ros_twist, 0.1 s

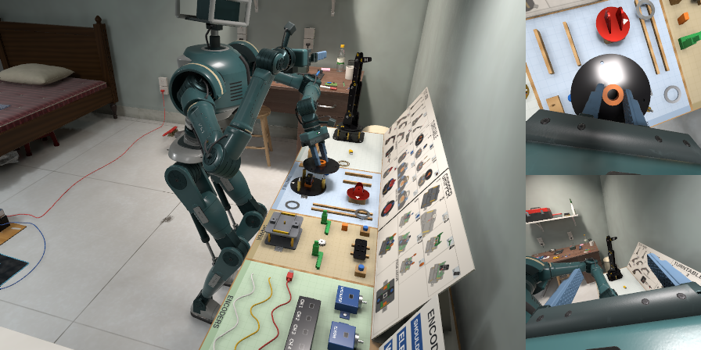R 381 -108 1293, 29 95 -7, 95 -28 9, 110. L 453 -21 888, 38 -22 -90, -50 -86 0, 33. Base. Camera 602 -1325 1547, -24 84 -49, 96 29 2

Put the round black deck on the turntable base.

right_twist: {linear: {x: 0.000, y: 0.000, z: 0.000}, angular: {x: 0.00, y: 0.00, z: 0.00}}
right_gripper: {position: 0.110}
left_twist: {linear: {x: -0.109, y: -0.064, z: -0.051}, angular: {x: 0.00, y: 0.00, z: 0.00}}
left_gripper: {position: 0.024}
cmd_vel: {linear: {x: 0.000, y: 0.000}, angular: {z: 0.00}}
